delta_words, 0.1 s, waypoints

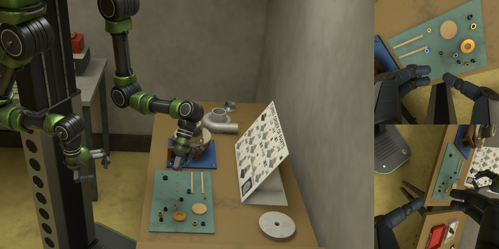R -274 962 1193, 55 77 33, 67 -64 37, 46, tips 0 -32 130, 12 31 131, -12 31 131. L 26 1021 1308, 3 100 6, -43 7 -90, 20, tips 0 19 129, 12 -18 130, -12 -18 131. Base. Camera 1184, 2 53 85, 100 -4 0

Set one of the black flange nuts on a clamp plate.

R right 1 tipaway 0 open 1t500500500i500500500m500500500 L left 1 down 70 near 6 cw 13 close 1t500500501i500500501m500500500 B500500500
